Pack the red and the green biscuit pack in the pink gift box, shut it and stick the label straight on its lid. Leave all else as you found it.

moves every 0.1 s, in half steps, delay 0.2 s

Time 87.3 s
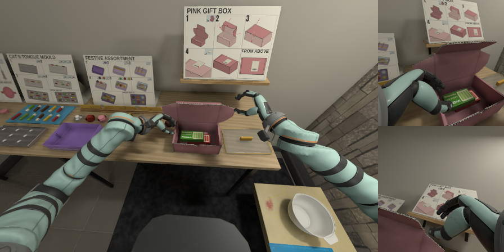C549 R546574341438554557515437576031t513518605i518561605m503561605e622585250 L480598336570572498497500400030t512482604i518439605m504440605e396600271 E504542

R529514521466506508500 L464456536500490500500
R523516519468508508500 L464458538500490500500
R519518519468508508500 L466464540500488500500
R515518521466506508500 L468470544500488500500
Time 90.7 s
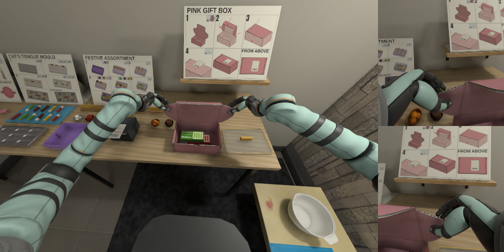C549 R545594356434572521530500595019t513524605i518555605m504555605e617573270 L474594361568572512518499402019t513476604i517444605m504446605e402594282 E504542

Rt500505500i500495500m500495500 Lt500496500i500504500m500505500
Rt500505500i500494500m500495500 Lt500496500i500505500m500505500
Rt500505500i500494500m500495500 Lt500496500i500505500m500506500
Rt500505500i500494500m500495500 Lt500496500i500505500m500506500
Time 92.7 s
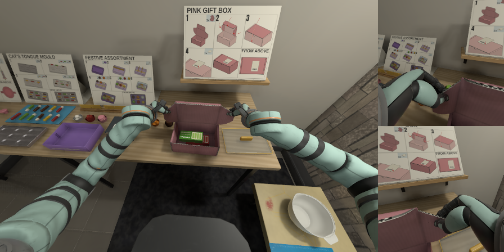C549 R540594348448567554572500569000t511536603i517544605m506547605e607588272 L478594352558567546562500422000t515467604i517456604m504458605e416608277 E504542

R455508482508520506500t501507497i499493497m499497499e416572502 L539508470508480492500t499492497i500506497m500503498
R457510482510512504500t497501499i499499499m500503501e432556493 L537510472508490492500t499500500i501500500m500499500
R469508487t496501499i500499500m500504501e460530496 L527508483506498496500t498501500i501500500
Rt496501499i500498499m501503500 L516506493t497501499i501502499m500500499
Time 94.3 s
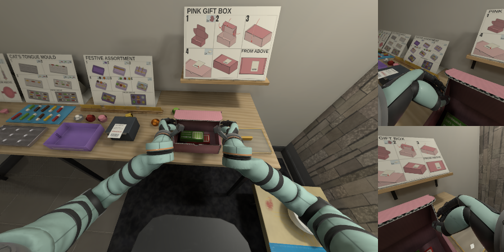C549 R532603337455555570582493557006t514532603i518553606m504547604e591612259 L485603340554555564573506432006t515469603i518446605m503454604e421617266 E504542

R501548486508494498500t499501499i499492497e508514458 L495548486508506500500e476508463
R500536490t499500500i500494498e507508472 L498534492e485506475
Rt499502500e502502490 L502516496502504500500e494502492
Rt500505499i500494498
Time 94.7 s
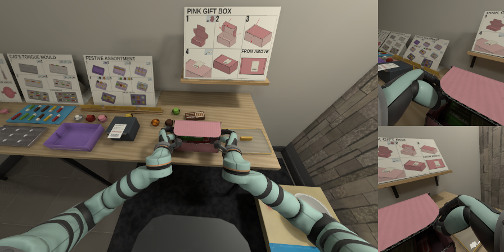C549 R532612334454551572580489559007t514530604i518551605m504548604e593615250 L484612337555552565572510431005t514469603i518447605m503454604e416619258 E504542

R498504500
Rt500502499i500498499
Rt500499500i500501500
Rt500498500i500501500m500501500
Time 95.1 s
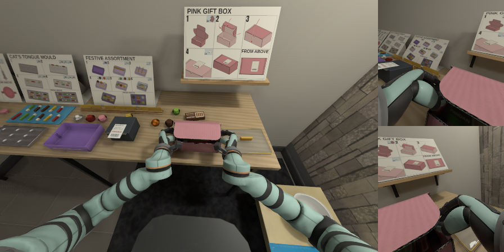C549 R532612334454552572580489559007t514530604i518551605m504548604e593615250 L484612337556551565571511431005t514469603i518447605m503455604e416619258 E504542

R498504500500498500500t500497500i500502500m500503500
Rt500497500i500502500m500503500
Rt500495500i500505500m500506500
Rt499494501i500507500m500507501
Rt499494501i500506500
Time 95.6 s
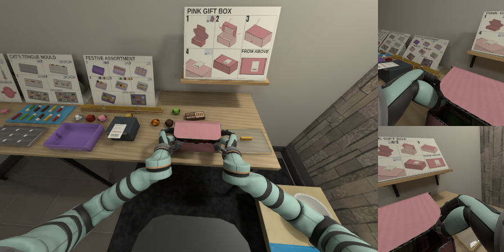C549 R532612334453552572580489560014t514526604i518555605m504552604e593615250 L484612337556551565571511431005t515468603i518447605m503454604e416619258 E504542

Ri500504500m500504501
hold
hold
Ri500499500
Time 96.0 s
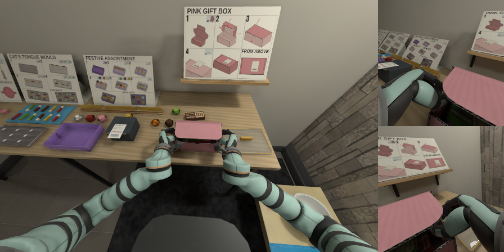C549 R532612334453552572580489560026t513521605i518561605m504558605e593614250 L484612337556551565571511431004t515468603i518448605m503454604e416619258 E504542

hold
Ri500498500
R500500496i500498500
R505492482i500497500e493512478
R512484461i500497499e486522451
R526480453e493520440
R540478456t500498500i500501500m500502500
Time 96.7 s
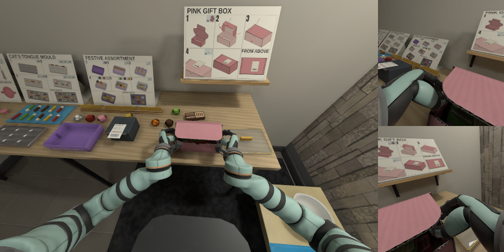C549 R534610330453552571579490560026t513520605i518559605m504558605e592617244 L484612337556552565571510430004t515468603i518449605m503454604e416619257 E504542

R545474482498494498500t500493500i500507501m500507500
R543466514496486498500t500488500i500513501m500512500 Lt499496499i499505499
R534456542492478496500t500484500i500516500m500516500e560446549 Lt499498500i500503500
R525444563490472494500t500482500i500518500m500517500e562430577 Li500503499
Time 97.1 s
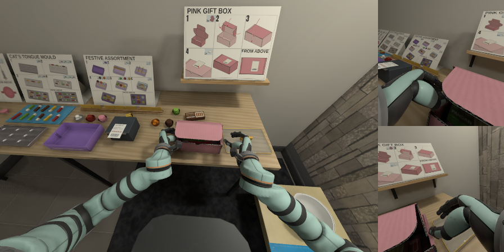C549 R543604327450553568576490564038t513515605i518564606m504565605e600614239 L484612337556552565571510430003t515468603i518449605m503454604e416619258 E504542

R509436568490470493500e550422588
R491432567490470493500e533422593 Lt499496499i500504499
R467434556490470493500 Lt499494498
R444442539490468493500 Li499505499
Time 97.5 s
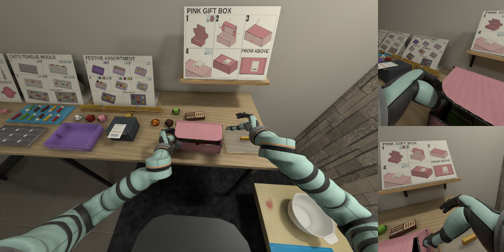C549 R543589342439562549557492582072t513497605i518582606m504581605e609598257 L484612337556552565571511430004t515468603i518449605m503455604e415619258 E504542

R425458518488468491500 Lt499494498i499505498
R412476500488470491500 Lt499493498i499506498m501502500
R409490486488470491500 Li500506498
R411500476488470491500 Lt499494498i500505499
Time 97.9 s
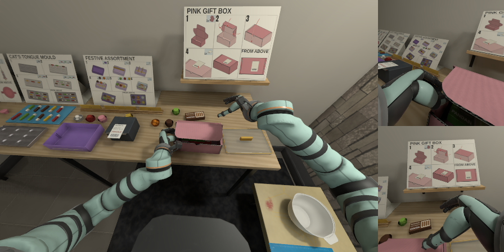C549 R528581344434569531539496592073t513496605i518583606m504582605e604588275 L484612337556552565571511430003t515468603i517450605m503455604e416619257 E504542

R414510470488470491500 Lt499493498m500502499
R418518468488470491500 Lt498494498
R431526473488474493500 Lt498498499i500502499m500501499
R445530481490478493500 Lt498499500m500501500
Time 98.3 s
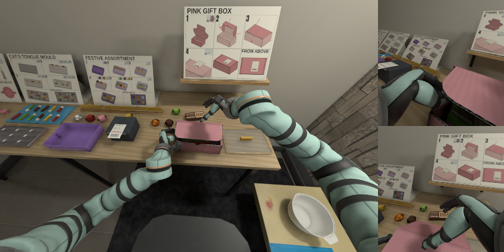C549 R509583337436576509517503599073t513496605i518583606m504582605e595585284 L484612337556552565571511430003t515468603i517450605m504454605e416619257 E504542

R467522488494486496500 Li500501500
Lt498497499i500502500
Lt498495498
Li500503499
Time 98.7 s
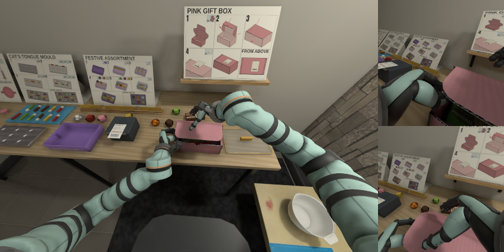C549 R502587334438579498506507600073t513496605i518583606m504582605e591585287 L484612337556552565571510430004t515469604i517450605m504455605e416619257 E504542

R500502498 Lt498498500i500502500
R492514500498502500500t500502500m500499500
R484528501496504500500t500500499m499500500
R480532501498504500500t500502500m500499500 Lt498498499i500502499
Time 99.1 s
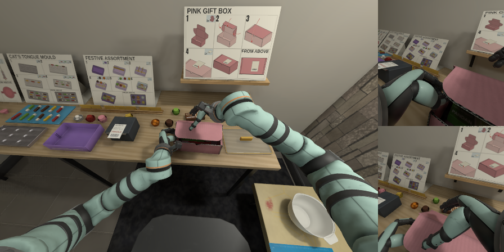C549 R501588334438578498507508599073t513497605i518583606m504582605e590586287 L484612337556552565571510430004t515469604i518450606m504455605e416619257 E504542

R480530501498504500500t500499500i500499500m500501500 Lt499499499
R482526499 Lt499500500i500501500
R486522499500502500500 Lt500500501i500499500m500499500
R490514498 Lt500501500i500498500m500498500
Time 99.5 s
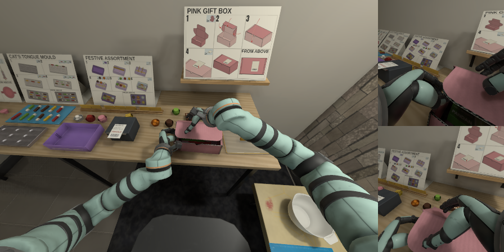C549 R497595334438578498510510599072t513497605i518581606m504582605e586589286 L484612337556552565571510430005t515470604i518450606m504455605e416619257 E504542

R496506498 L500502498t500501500i500498500m500497500
Rm500499500 L491494484t500502499i500497500m500497500
Ri500502500 L478484469t500505500i500496500m500495500
Rt500504501i500499500m500498500 L464480464t499511500i500493500m500489501
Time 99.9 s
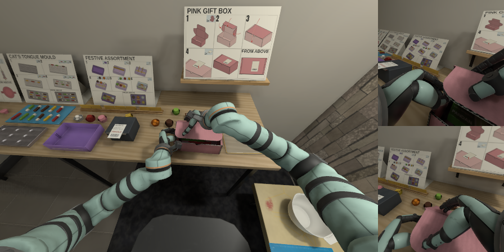C549 R496596334438578498510510599073t513497605i518581606m504582605e585590286 L484611335556552565571510430009t515471604i518448606m504452605e415619256 E504542

Rt500508501i500496500m500497500 L454480468t498504500i500500499m500496500e461492478
Rt500507501m500498500 L453484490500506502500t498506500i500497500m500494500e444476497
L459490516500516504500t499508500i500492500m500491500e429458516
Rt500503500i500499500m500497500 L470496538502524504500t499513500i500486500m500485500e424440534
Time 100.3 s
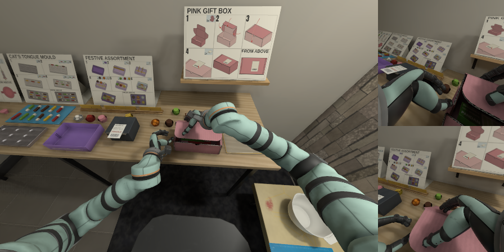C549 R496596334438578498510510599066t513502605i518579606m504582605e585590286 L475607330557552563569511429021t513479604i518444605m504445605e406616252 E504542

Rt499502500 L480502549502530504500t500517500i500483500m500483500
Rt499500499i500501500m500498500 L487504553500532506500t500518500i500483500m500482500
Rt499498499i500502500 L490504551498532506500t500518500i500484500m500483500
Rt499497500 L494506546498534506500t500511500
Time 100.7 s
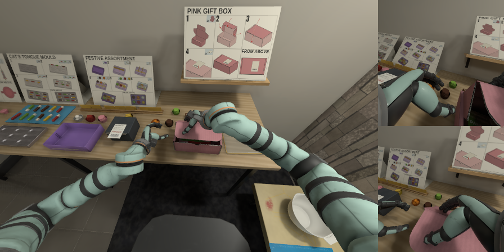C549 R496596334438578499510510599064t513503605i518578606m504581605e585590286 L470607339567554550552514416058t513496605i518425606m504426605e391602259 E504542

Rt500497500i500502500m500499500 L496508544498534506500
L500510540496534506500i500499500
Rt500499500 L506510538494534504500
Rt500499500 L512512533494532504500
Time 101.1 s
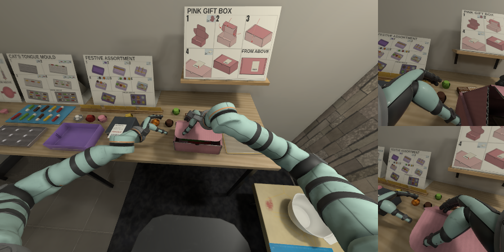C549 R496596334438578499510510599068t513500605i518581606m504581605e585590286 L469609348575558531528513405079t513507604i518415606m504415605e384588268 E504542

Rm500500501 L515512529494532506500
L517514525494534506500
L519516523494534504500
Rt500502500i500498500m499498500 L521518521494532504500
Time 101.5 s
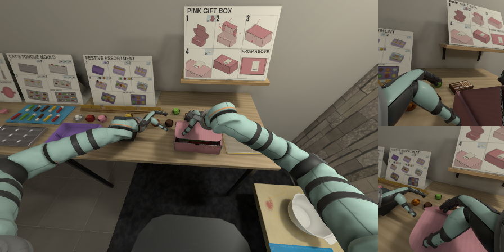C549 R496596334438578499510510599069t513499605i518581606m504581605e585590286 L472612355578562508503509400080t513507604i518415605m504415605e384572280 E504542

Rt500505500i500497500 L519520519494532504500
Rm500497500 L517518517494532506500e590388578
Rt500502500m500498500 L515514515494532506500e591428560
Rm500498500 L519518511494532506500e592458548
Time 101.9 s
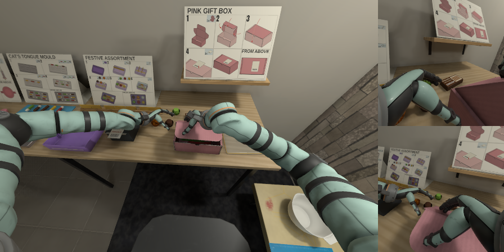C549 R496596334438578499510510599065t513502605i518578606m504581605e585590286 L476615359577563487479505402080t513507604i518415605m504414605e398549297 E504542

Rt500499500m499497500 L520518509494532506500e586484538
Ri500501500 L514514503496522506500e557498523
Rt500498500 L506508498
Rm499498500
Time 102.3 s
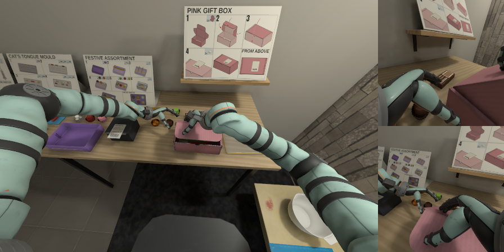C550 R496596334438578498510510599065t513502605i518578606m504580605e585590285 L478619361569565468458500409080t513507604i518415605m504414605e413544305 E504542

Ri500501500
hold
Rm500499500
hold
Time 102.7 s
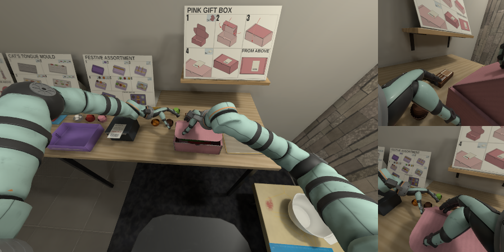C549 R496596334438578498510510599066t513501605i518579606m504580605e585590286 L479619361569565468458500409080t513507604i518415605m504414605e413544306 E504542

Rt500499500 L504500496
hold
hold
L511510485
R500502496502500500500 L521520475
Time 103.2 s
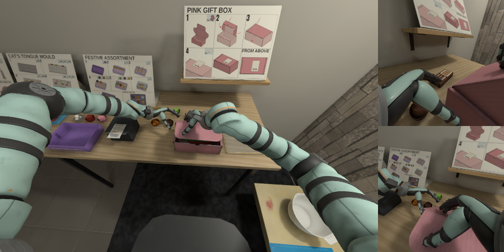C549 R496596334438578498510510599067t513500605i518579606m504580605e585590286 L479619361569565468458500409080t513507604i518415605m504414605e413544306 E504542

L519520471
R500502496504500500500t500502500i500499500m500498500 L513514471
R500506494516500497500t500507500i500496500m500496500 L505510474
R500512494530500495500 L501506476
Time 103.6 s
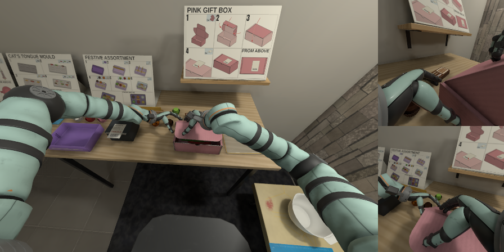C550 R496596334438578500510508599067t513500605i518579606m504580605e585590285 L483622356569565468458500409080t513507604i518415605m504414605e412547305 E504542

R500516496536500494500 L501504484
R502516498538500496500t499505500i500497500m500497500
R502516498538500496500t499505500i500497500m500497500
R502516500538500494500t499506500i500496500m500497500e507520476
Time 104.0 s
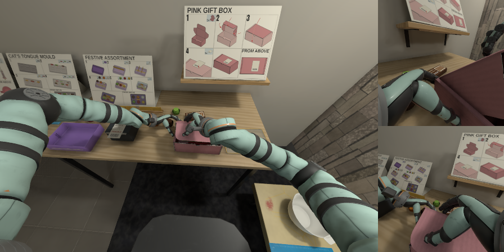C549 R496599334440577522509479597057t514506605i518574606m504576605e586597280 L483623353569565468458500409080t513507604i518414605m504414605e410547304 E504542

R500514502538500494500t499508500i500496500m500496500e507516478
R500514502538500494500t499509500i500495500m500496500e507516478
R502514502538500494500t499507499m500496500e505518478
R502514504538500496500m500496500e503518478
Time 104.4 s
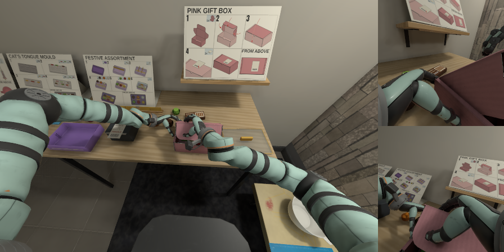C549 R496601335442571540508456589048t514511605i518570606m504572605e588601275 L483623353569565468458500409080t513507604i518414605m504414605e410547304 E504542

R502514504538500496500t498504499i500496499m500495499e501518478 Li500502500
R500516500536500494500t498504499e499518478
R500526490532500496500t498505500i500495500m500496500e497522472
R497536480526500497500t499503500i500497500e494526468 Li500499500
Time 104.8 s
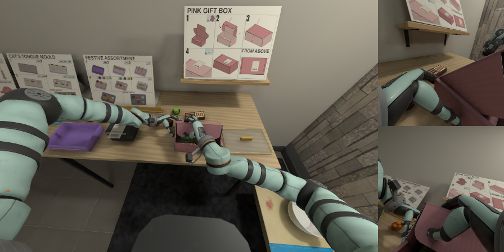C549 R496603336444559558507433574041t515515604i518567605m504568605e589605270 L483623353569565468458500409079t513507604i518416605m504414605e410547304 E504542

R495536474t500501500i500499500m500499500e493522474
R491530476500500500500t500499500i500501500m500501500e491516482
R489518483486500503500t500498500i500502500m500502500e490506496
R489506487474500505500t500498500i500502500m500501500e492498508
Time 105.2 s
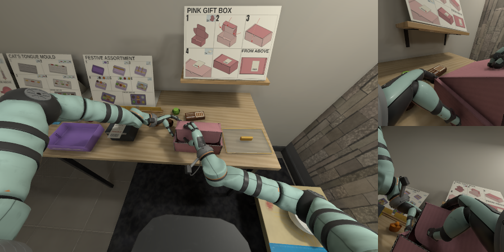C549 R495609332444553564506426567043t515514604i518568605m504570605e588610263 L483623353569565468458500409080t513507604i518414605m504414605e410547304 E504542

R494500490466500506500t500498500i500502500m500501500e493494514
R498498492464500504500e495492518
R498500492462500504500m500498499e495490520
R498504490462500506500e493490518
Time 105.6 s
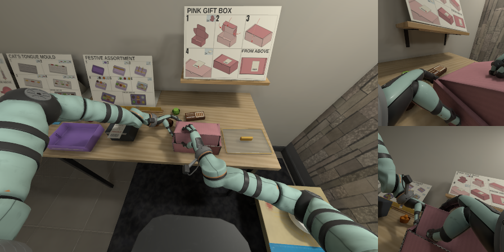C549 R494609329443566548508446584050t515511605i518571605m504575605e586610265 L483623353569565468458500409080t513507604i518415605m504414605e410547304 E504542

R498508490462500506500m500496499
R500510490462500506500m500494500
R500512492464500506500m500494500
R500516494464500504500m499494500
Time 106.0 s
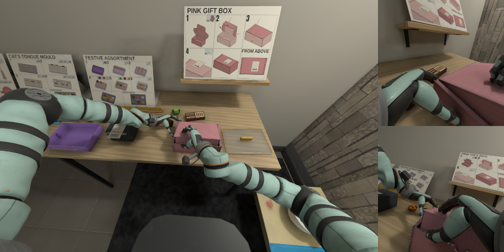C549 R493611327441575530510469595050t515511605i518571606m504575604e585609268 L483623353569565468458500409080t513507604i518415605m504414605e410547304 E504542

R500520496462500504500m499494500e495486522
R500518498464500506500
R502512498478500503500
Rm500499500
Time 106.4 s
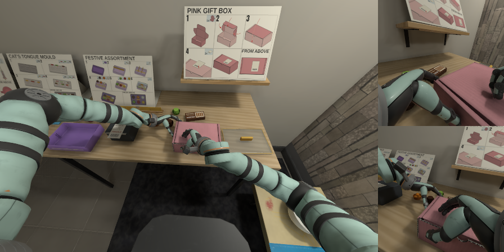C549 R493615326439579509510497599047t515511605i518571606m504570605e583607271 L483623353569565468458500409080t513507604i518415605m504414605e410547304 E504542

hold
R500502498m499500500
Rm499500500
Rm499501500
R500500498 L498498498
R502482498m500502501 L486486507
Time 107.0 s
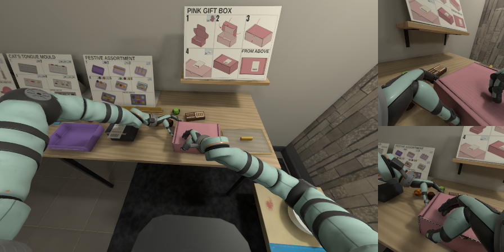C549 R493615326439579506510500600047t515511605i518571606m504570604e583606272 L483623353569565468458500409080t513507604i518415605m504414605e410547304 E504542

R502460500t498502500i500498500m500498501 L473472515
R506456502502500502500t498505500i500496500m500495501 L461460512
R512464503i500495500m500495500 L456450504t500497500i500502500m500503500
R520478509504502504500t499504500i500495500m500495500 L452446494506496500500t500491500i500508500m500508500
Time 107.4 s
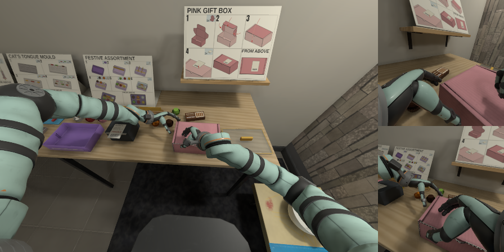C549 R494608326439579507510499599044t514512605i518569606m503568605e582604274 L477617355569565468458500409080t513507604i518415605m504414605e408542303 E504542

R529490515506502504500t499504500i500495500m500494500 L447450487512492499500t500488500i500511500m500512500
R535494516508502504500i500495500 L441458475520490499500t500489500i500510500m500512500
R539496520510502506500t500504500i500494500m500495500e535490488 L434466461526486497500t500489500i500510500m500512500
R541498520510502506500t500504500i500494500m500494500e537488486 L432480455528486497500t500488500i500511500m500512500
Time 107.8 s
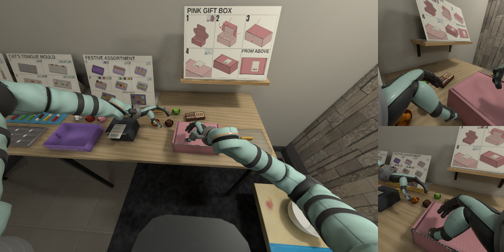C549 R500604330436576512512495599032t512517605i518562606m503561606e587603273 L464605351571568481465511407054t513494605i517427606m504427605e395535294 E504542

R541498520510502506500t500504500i500494500m500494500 L432492453528486499500t500489500i500510500m500512500
R543498522510500505500t500504500i500494500m500494500 L434504455528484499500t500490500i500510500m500505500
R543498522510500504500t500505500i500494500m500494500 L434512457530486499500t500497500i500506500m500505500
R541498522510498504500t500505500i500494500m500494500 L436518461530486501500t500497500i500504500
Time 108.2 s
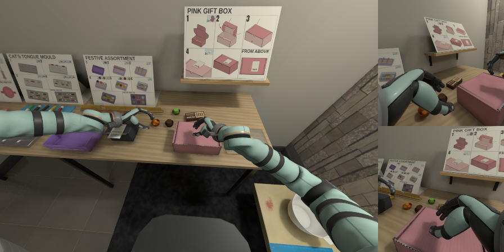C549 R508603336433573517512489599022t513521605i518556606m503555606e596601270 L451604343572570502475529408032t513483605i517438606m504439605e376542273 E504542

R541500520510498504500t500505500i500494500m500494500 L440520465530486501500t500495499i500505499m500504499
R543502522510498504500t500505500i500494500m500494500 L442522467530486501500t500498500i500501500m500501500
R543502520510496504500t500505500i500494500m500494500 L444522469530484501500e489500471
R541500520510494504500t500505500i500493500m500494500 L446524471530484499500t500501500
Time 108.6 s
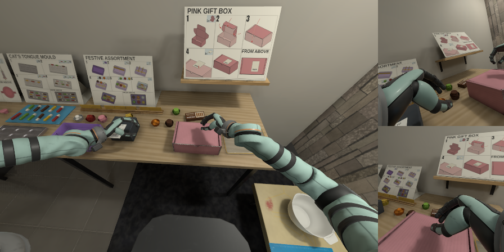C549 R517603342431569521511482598009t513527605i518549606m503548606e602599267 L437607336568568526483549415023t513478604i517443605m504442605e369546258 E504542

R537500518510496504500t500505500 L447524473530486501500
R522502509506498502500t500505500 L449526472530486501500
Rt500506499m500499499 L449526472530486501500
R500502498t501508497i499494498m500497498 L449526474530488501500
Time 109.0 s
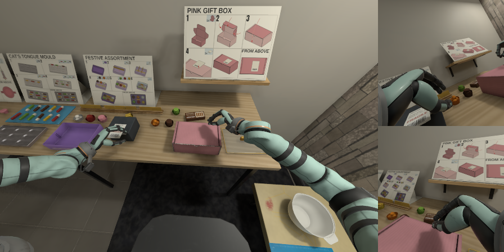C549 R524602346429566523508476597000t513533605i518543606m503542606e607596264 L423612329562560551492569429025t513479604i517442606m504442605e367547253 E504542

Rt502518492i498486494m500494496 L451526476530488501500
Rt503521490i498484493m501493496 L453526482530486501500
Rt502512495i498491496m501497498 L457524486528486501500
Rt501501500i498498500m500500501 L476516491518492501500
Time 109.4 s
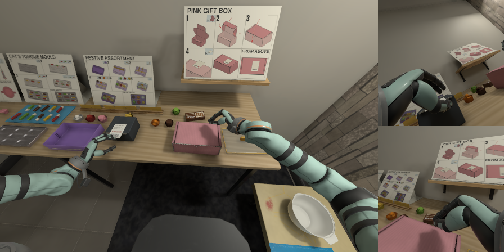C549 R524602346429567523508476597000t512538603i519540605m503540604e607596265 L413616325556549567496582444025t513479604i517442606m504442605e367555251 E504542

Rt501499500i499500500m499501501 L494506496
Rt501501499i501500500
L502500500
Rt501502499
